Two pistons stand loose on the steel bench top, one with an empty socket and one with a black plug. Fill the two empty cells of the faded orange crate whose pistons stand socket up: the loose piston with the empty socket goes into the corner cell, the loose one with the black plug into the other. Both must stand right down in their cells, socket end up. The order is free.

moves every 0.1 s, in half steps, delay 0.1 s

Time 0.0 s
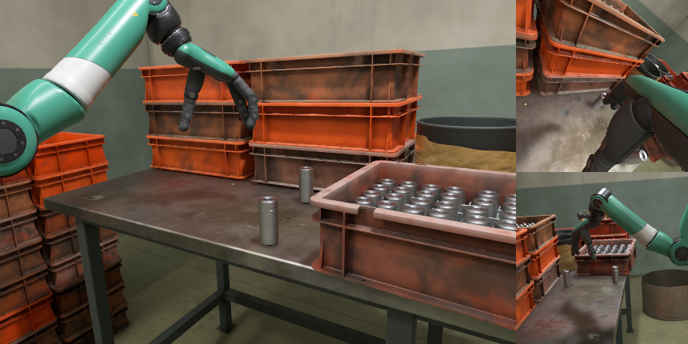C514 R477522454500600500597500523119t521486652i530630654m506630655

hold
R503502490501500498500t500506501i500494501m500494500
R507504474502498496500t500511501i500489501m500488500
R514510453502496492500t500511501i500488500m500488500
R520514433505494487500t500512500i500489500m500488500
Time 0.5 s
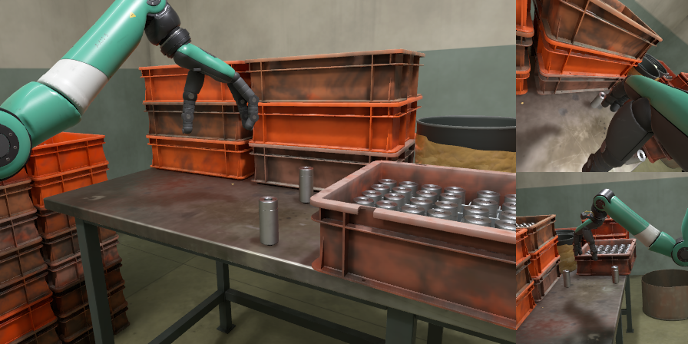C514 R479523449503600501597496524102t522497653i530618655m506620654

R526518418508492481500t500504500i500499500m500499500
R527520412508490477500t500513501i500493501m500496500
R526520410509490475500t500503500i500496500m500496500
R525520407510490473500t500508500i500495500m500496500
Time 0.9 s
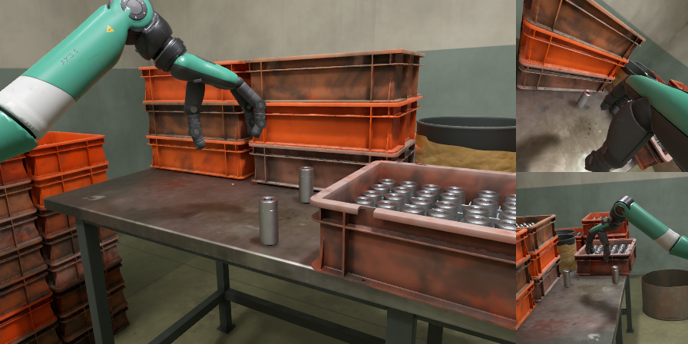C514 R485527430519598508593480531084t522508654i530610655m506613654

R527520408508490473500t501516499i500490500m500493500
R526522410507490474500t500501500i500499500m500498500
R526522414508492477500t500493500i500503500
R524518422508494481500m500502500
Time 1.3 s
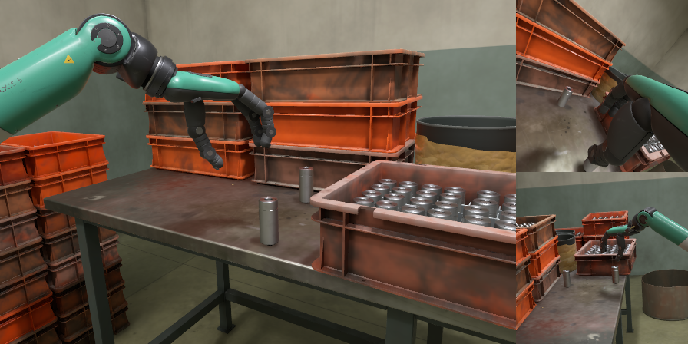C514 R492531411535592516585461536076t522511654i530608655m506609655

R520514438505496487500
R514510457502498492500
R508506477
R503502490498500499500
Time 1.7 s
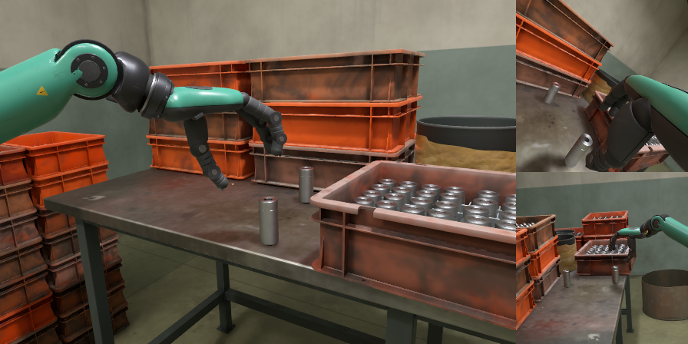C514 R495533401541589520581454537084t522506654i530610655m506610655

hold
hold
R501502503i500502500m500499500
R506506506497500505500t500504500i500497500m500495500
R511512508494500511500i500497500
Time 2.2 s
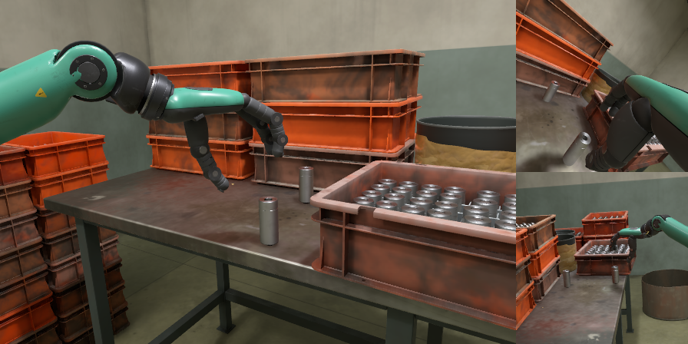C514 R495533401541589519581455537084t522506654i530611655m506610655

R518516512492500519500m500495500
R520518513489500524500t500503500i500497500m500495500
R522518514488500527500t500503500m500495500
R520518513487500529500t500503500i500497500m500495500
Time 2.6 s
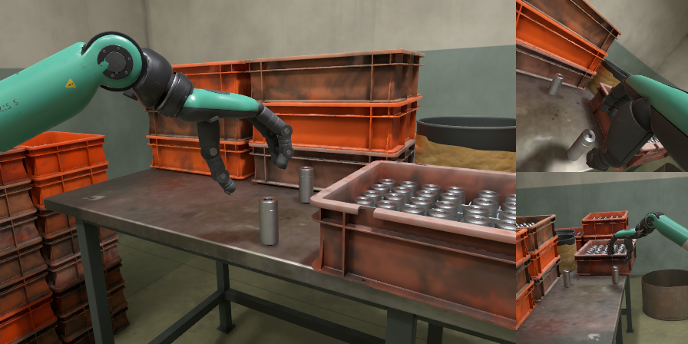C514 R498537403527595513587470540074t522510654i530607655m506603655

R522520514484500530500t500503500i500497500m500495500
R522522514485500528500t499503500i500497500m500495500
R519530515489500524500t499503500i500496500m500495500
R516540513493500517500t500504500i500496500m500495500
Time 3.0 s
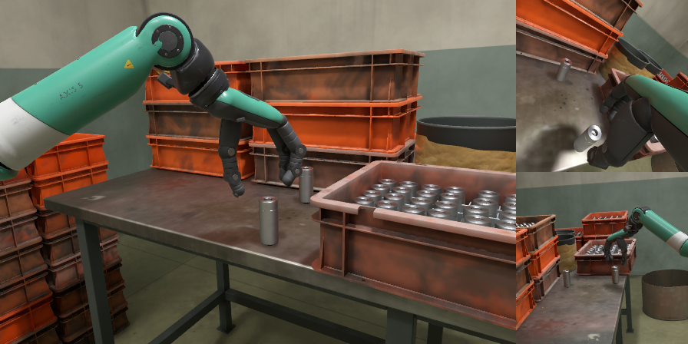C514 R502543406506600502591494542066t521514654i530603655m506597655

R510540507i500496500m500495500
R502530501499500502500t500504500i500495500m500495500
R499516497t500504500i500495500m500495500
Rt500504500i500494500m500495500
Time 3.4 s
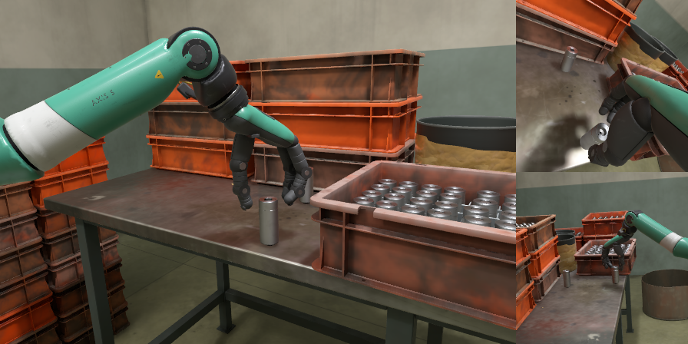C514 R503550407500600500591500542055t521518654i530597655m506590655

R500500500t500505500i500494500m500495500
Rt500505500i500493500m500495500
Rt500505500i500493500m500495500
Rt500505500i500493500m500495500
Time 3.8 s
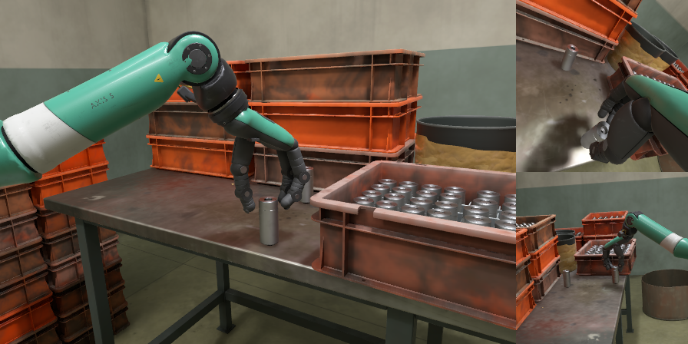C514 R504551407500600500591500542043t522524654i530589655m506584655

Rt500505500i500493500m500495500
Rt500506500i500493500m500495500
Rt500506500i500493500m500495500
Rt500506500i500493500m500499500
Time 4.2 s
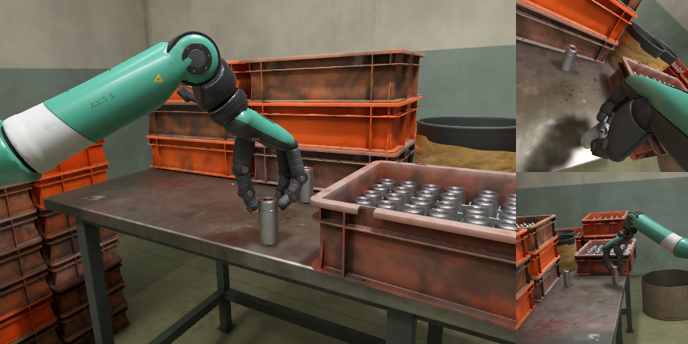C514 R504551407500600500591500542030t522530654i530581655m506579655

Rt499501499i500493499
Rt500505499i500497499m500497499
Rt500509498i500496498m500496498
Rt501509499i500498499m500497499
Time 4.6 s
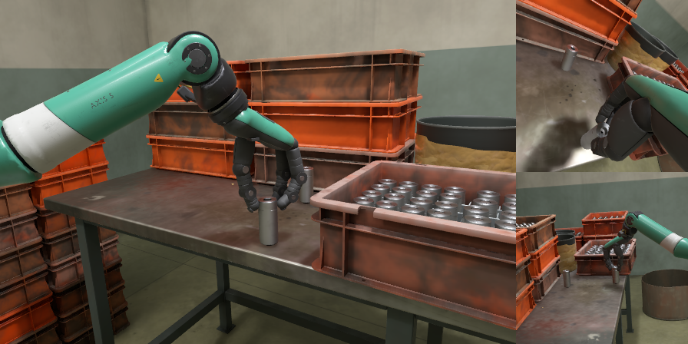C514 R504551407500600500591500542027t521530654i530577655m506578655

R500498500i500497499
R500484500t501507499
R500466500i500496499
R500440500500498500500
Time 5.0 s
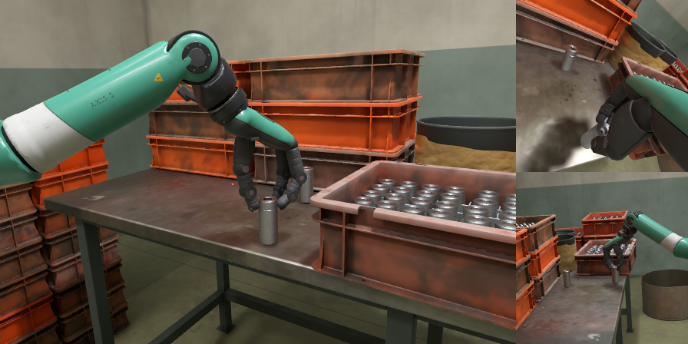C514 R504548407500600500591500542027t522531654i530578655m506578655

R500418500t500508498
R503404499500498500500i500495498m500496498
R506400497t500509498
R520404488499498502500
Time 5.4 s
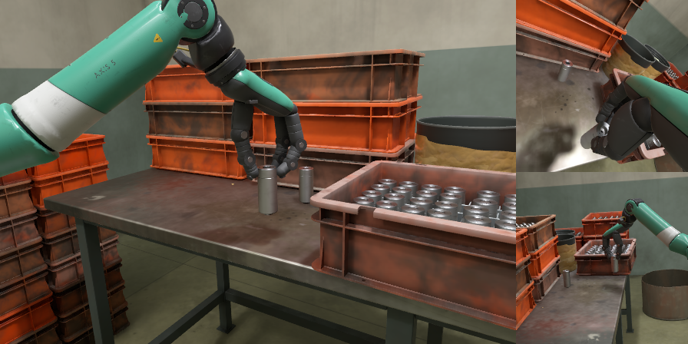C514 R504531407501600500590499543026t522531654i530578655m506578655

R537414477497496505500
R559436462495496513500
R576460452490496522500
R584480445488496526500
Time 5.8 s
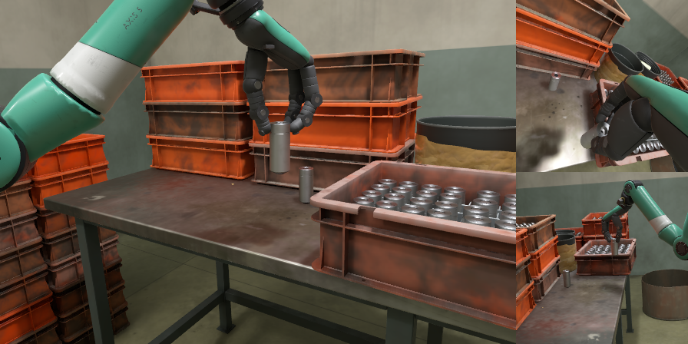C514 R513515400494600497589507545026t522531654i530577654m506578655

R584494445489496524500
R579504447491496520500
R571508452491498516500
R549516467495500509500
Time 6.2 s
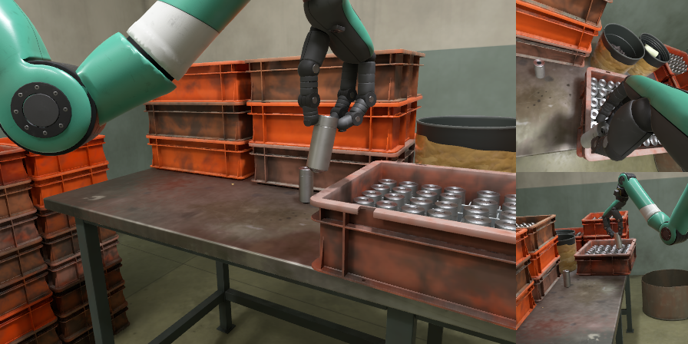C514 R530514388476597490585526547026t522531654i530577654m506578654

R526522485
R509518496
hold
hold
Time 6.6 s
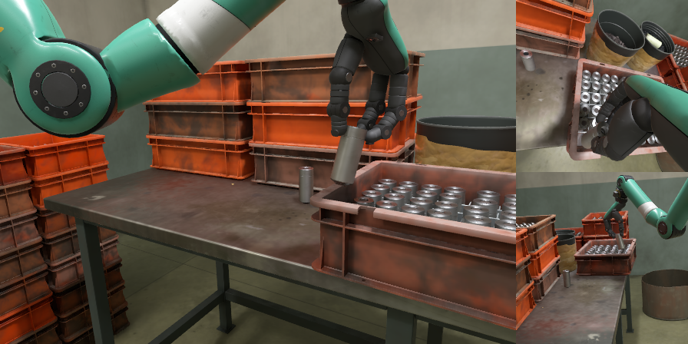C514 R535518384473596488584529546026t522531654i530577654m506578654

hold
R497520501498498499500
R496542500
R495562497
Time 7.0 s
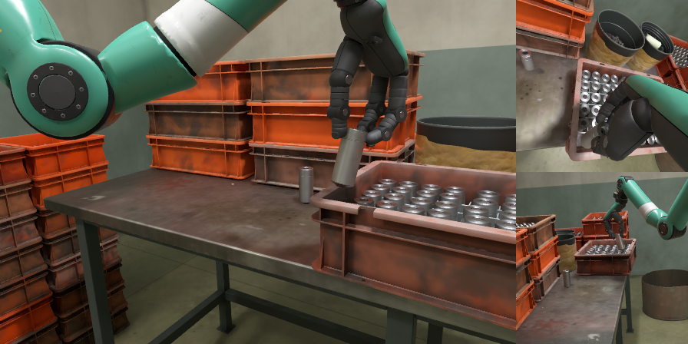C514 R535521384474596488584529547026t522531654i530577654m506578654

R496572498
R496574498
R496564498
R498548499
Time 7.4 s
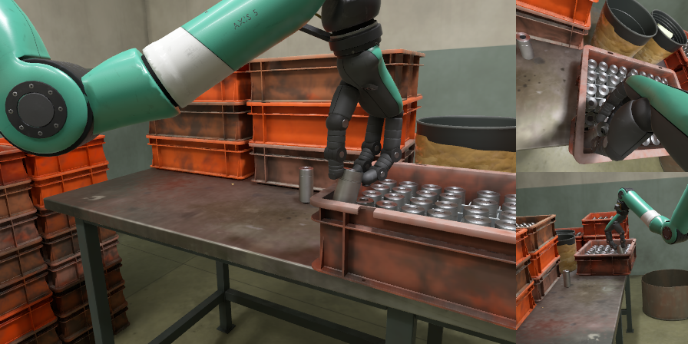C514 R534537384474596487584529547026t522531654i530577654m506578654

R500532500
R500514500
hold
R500498500
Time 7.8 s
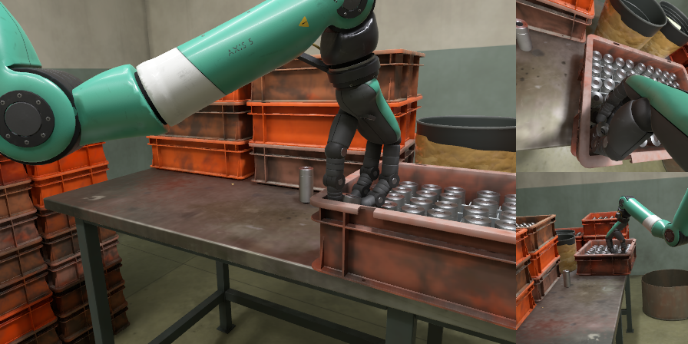C514 R534543384474596487584529547026t522531654i530577654m506578654

hold
Rt501507498i499497499m500497499
Rt500502500i500499500m500499500
Rt500499500i500501500m500501500
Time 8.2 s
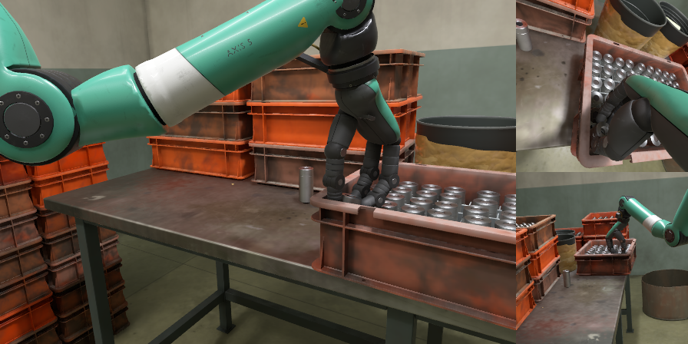C514 R534543384474596488584529547027t522531653i530578654m505578655

Rt500499500m500501500
Rt500498500i500502500m500502500
R500500500t500497500i500506500m500507500
Rt500499500i500506500
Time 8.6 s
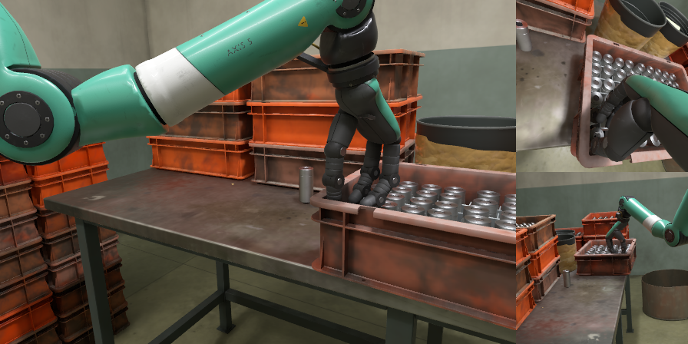C514 R534543384474596488584529547032t522529654i530581654m505581655

Rt500501500i500505500
hold
R502498501
R502494501t499501500
R504482502
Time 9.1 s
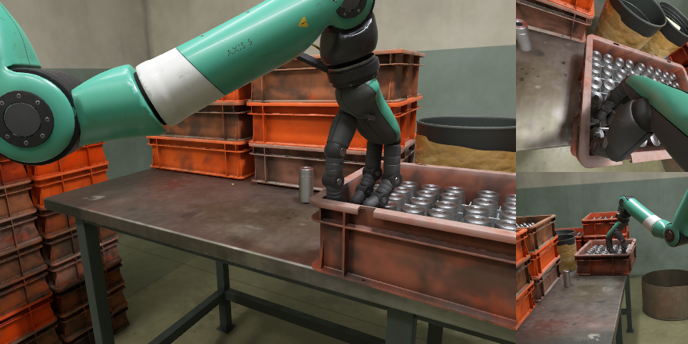C514 R534542384474596487584529547036t522529654i530586655m505586655

R502468501
R494466490502492501500
R485474481502482501500
R482486474504474502500
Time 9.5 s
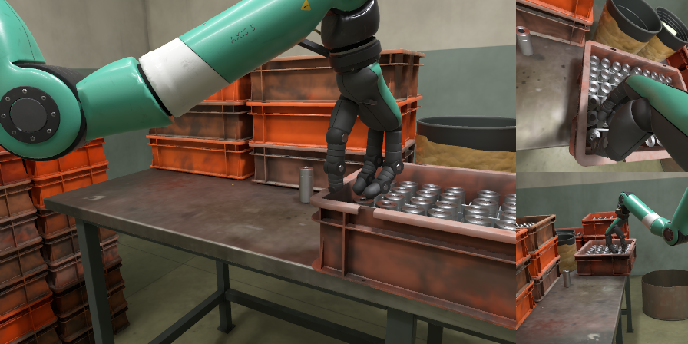C514 R534536382475596487582528550035t521530654i530586655m505586655

R480498473504470502500
R479504471504470502500
R478510474504470502500
R484524480504480502500
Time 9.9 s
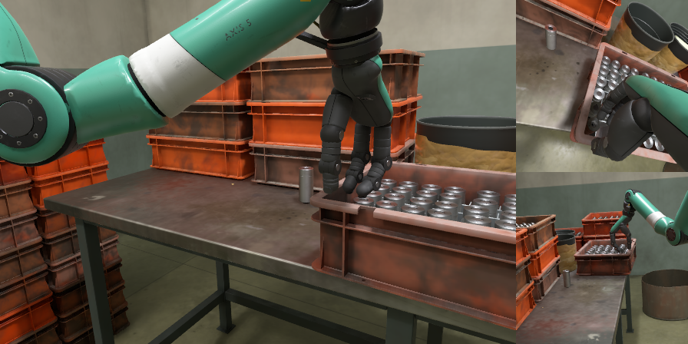C514 R529536377478596484568527568035t521530654i530586655m505586655

R490538485502490501500
R495538493
R498526499
R500512500
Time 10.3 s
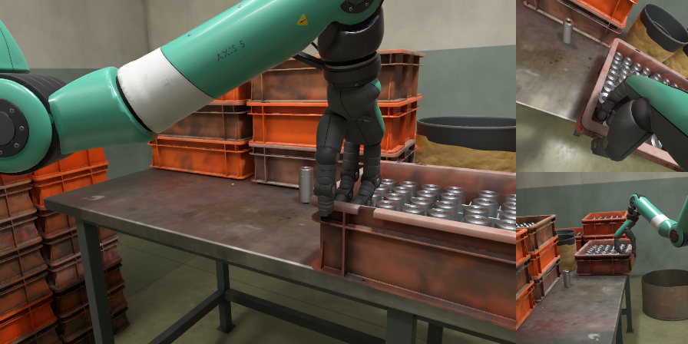C514 R527543374478596484563526573035t521530654i530584654m505586655

R500504500
R500490500
R500474500i499504501
R500452500
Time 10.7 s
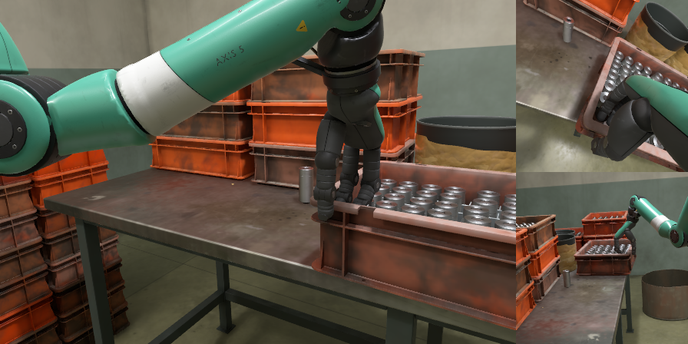C514 R527542374478596484563526573035t521530654i530585654m505586655

R500442500i500500501
R500452500i500499500
R500468500
R500482500
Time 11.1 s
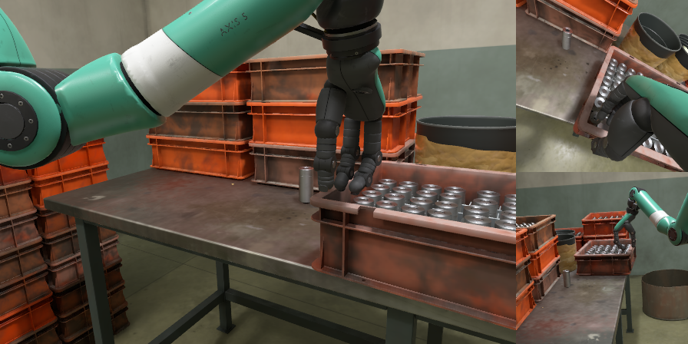C514 R527532374479596484563526573035t521530654i530586655m505586655

hold
hold
hold
R498502517503502499500t500496500i500505500m500505500
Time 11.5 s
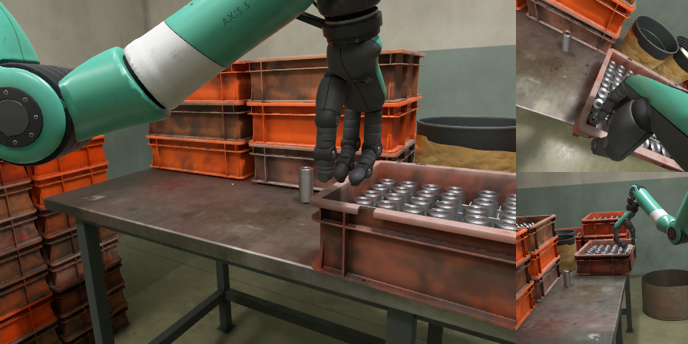C514 R527530374478596484563527573035t521530654i529585655m505586655

R495502538505508496500t500490500i500511500m500511500
R490502561509516491500t500485500i500515500m500515500
R489502576513522489500t500483500i500517500m500517500
R488504577515524485500t500485500i500515500m500514500
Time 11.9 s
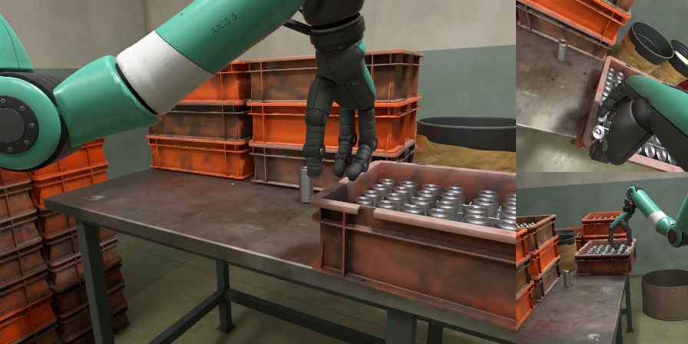C514 R526531386482598492572519567065t521516654i529601655m505601655

R487502575516526483500
R486502568517526486500
R488504564517526486500
R489504562517528484500
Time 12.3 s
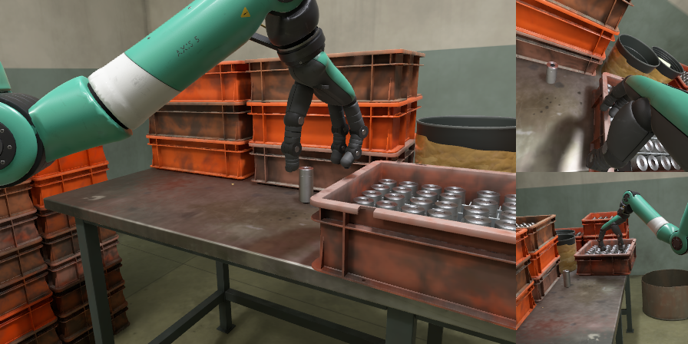C514 R524531403493600506585503553083t521506654i530610655m505610655

R487504561517528484500
R488504560517526484500
R488504560517526484500
R487504561516526483500
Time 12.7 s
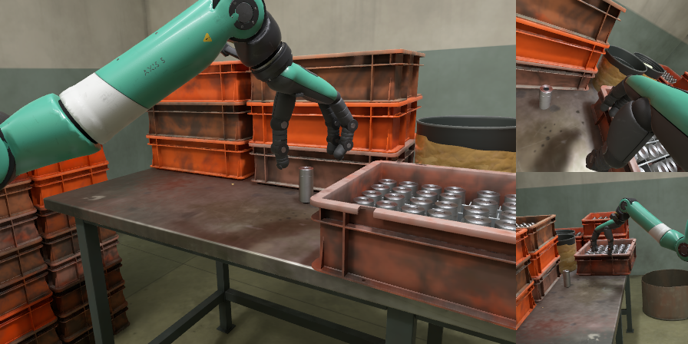C514 R522532417507598519594487533084t521506654i530610655m505610655

R486504563516526483500
R486506563517528486500
R487506566517528486500
R486506572517526484500
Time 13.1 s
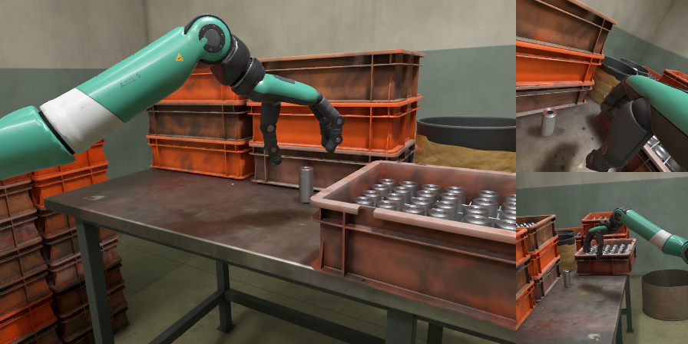C514 R520533431523594527596474510084t521506654i530610655m505610655

R486506577516526483500
R485506578515524485500
R486504577513522489500
R490502561511516492500
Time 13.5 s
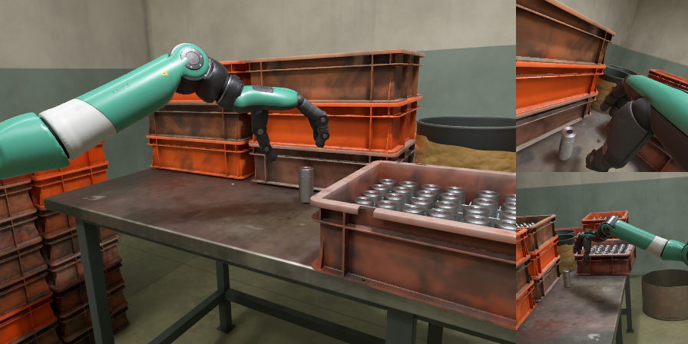C514 R518534448538587531593464489084t521506654i530610655m505610655

R494502540507508495500
R497500519
R500500504
R500500500500500500500
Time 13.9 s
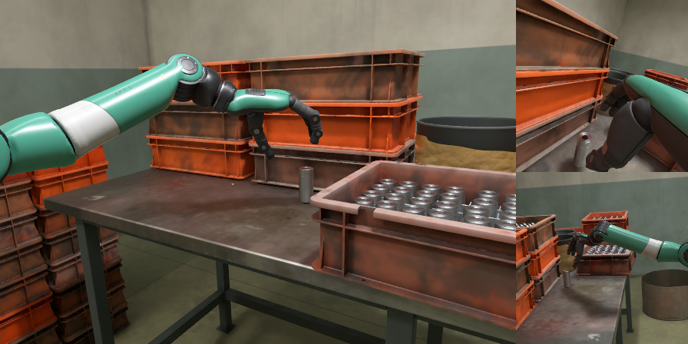C514 R517534454541585532591462485084t521506654i530610655m505610655

hold
hold
R507506504497500505500t500501500i500498500m500497500
R515510510492500511500t500503500i500496500m500495500
R519514515485500519500t500503500
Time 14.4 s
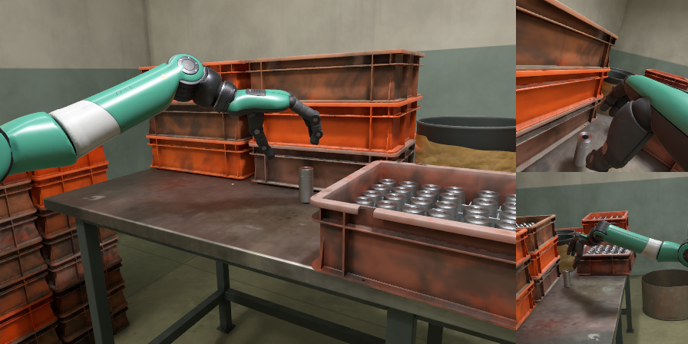C514 R518535454539587530592464485082t521506654i530609655m505608655

R522514519480500524500t500503500i500496500m500495500
R524516520479500527500t500503500i500496500m500495500
R522516519478500529500i500496500m500495500
R522514519478500529500t500503500i500496500m500495500
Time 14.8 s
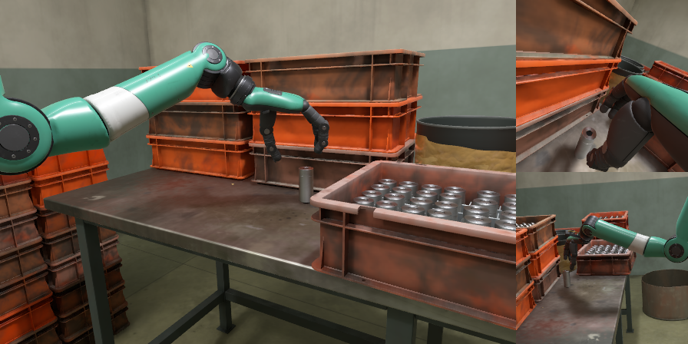C514 R522539458522596517597480489073t521510654i529604655m505602655

R524516520479500527500t500503500i500495500m500495500
R522526519480500524500t500503500i500495500m500494500
R518536517485500519500t500504500i500495500m500494500
R510538510493500510500i500495500m500494500
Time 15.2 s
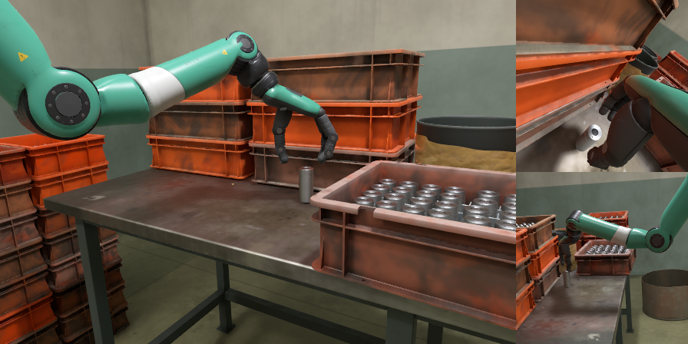C514 R526545461502600502600498491063t521513654i529598655m505595655

R504532502t500504500i500495500m500494500
R500520500t500504500i500494500m500494500
Rt500505500i500494500m500494500
Rt500505500i501494500m500494500
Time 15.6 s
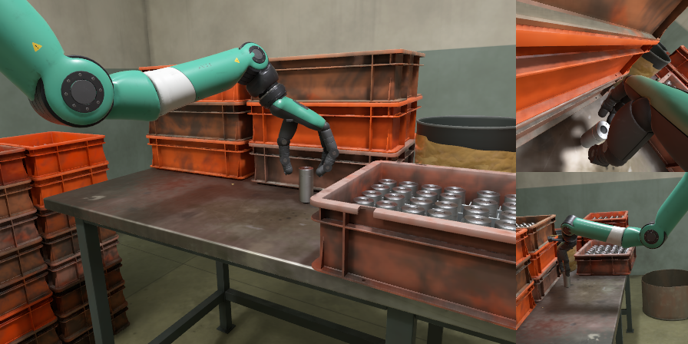C514 R527551462500600500600500491051t521518654i529592655m505588655

Rt500505500i501494500m500494500
Rt500506500i500494500m500494500
Rt500506500i500494500m500494500
Rt500506500i500494500m500494500
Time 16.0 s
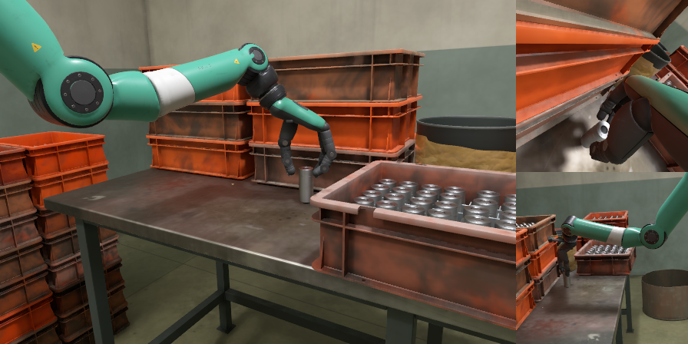C514 R527551462500600500600500491037t521524654i530584655m506580655

Rt500506500i500494500m500494500
Rt500507500i500494500m500494500
Rt500501499i500494499m500499499
Rt500504499i500498499m500497498
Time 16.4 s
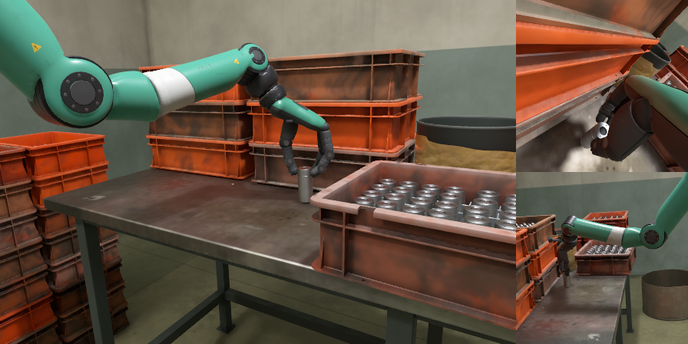C514 R527550462500600500600500491027t522529654i530577655m505575656

Rt500508498i500497499m501496498
Rt500511498i500497499
Rt500509499
R500496500
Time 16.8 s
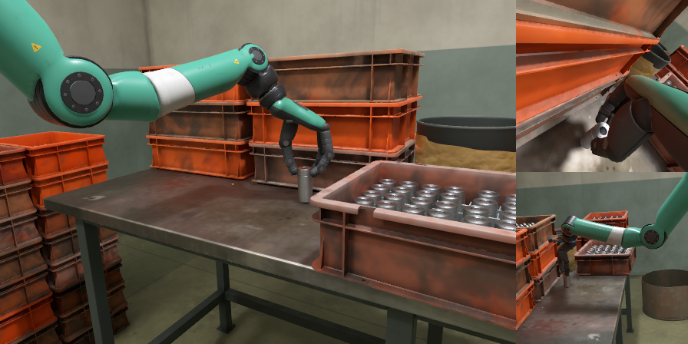C514 R527551462500600500600500491026t522530653i530577655m506576655

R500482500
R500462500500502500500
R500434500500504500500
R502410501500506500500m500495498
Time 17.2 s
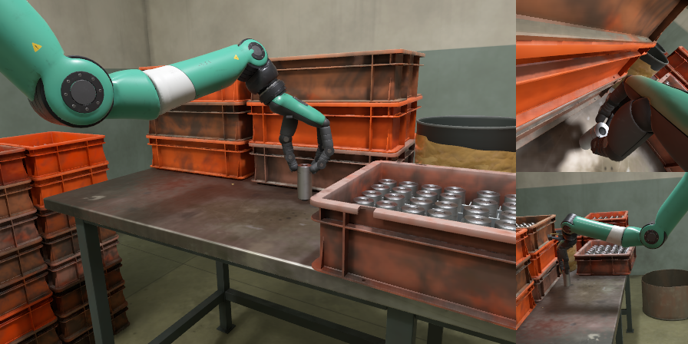C514 R526545462500600500600500490026t522530654i530577655m506576655

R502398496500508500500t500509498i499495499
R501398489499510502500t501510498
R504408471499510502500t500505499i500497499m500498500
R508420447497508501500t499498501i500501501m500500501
